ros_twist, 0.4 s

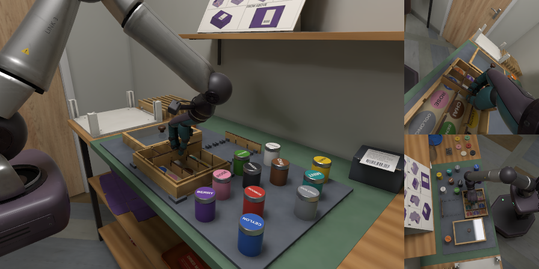R 464 13 78, -4 7 -100, -4 100 7, 1, tips 14 39 124, 20 56 126, 4 55 125, -10 40 66, -21 39 60. Base. Camera 93 -549 394, 59 72 -37, 77 -64 -1

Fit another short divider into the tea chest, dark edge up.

twist: {linear: {x: 0.002, y: 0.002, z: -0.008}, angular: {x: 0.00, y: 0.02, z: 0.02}}
gripper: {position: 0.000}
thumb: {thumb_x: 0.000, thumb_y: 0.000, thumb_z: 0.000}
index: {index_x: 0.000, index_y: 0.000, index_z: 0.000}
middle: {middle_x: 0.000, middle_y: 0.000, middle_z: 0.000}
ring: {ring_x: 0.000, ring_y: 0.000, ring_z: 0.000}
little: {little_x: 0.000, little_y: 0.000, little_z: 0.000}
cmd_vel: {linear: {x: 0.000, y: 0.000}, angular: {z: 0.000}}
